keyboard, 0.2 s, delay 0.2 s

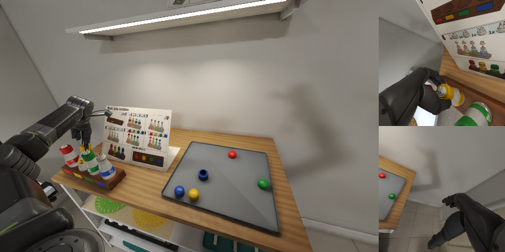R 375 102 112, 0 100 0, 64 0 77, 96, tips 15 -12 123, 21 106 124, 4 106 125, -13 107 122, -28 104 102. L -535 373 535, -15 91 -39, 61 -22 -76, 37, tips 18 -19 124, 23 -71 125, 6 -71 124, -10 -43 56, -22 -42 51. Base. Camera 510, -4 49 87, 100 7 0

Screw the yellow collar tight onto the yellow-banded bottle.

L> w1 k2 e12 l6 x15 thumb 1 -1 -1 index 1 -1 0
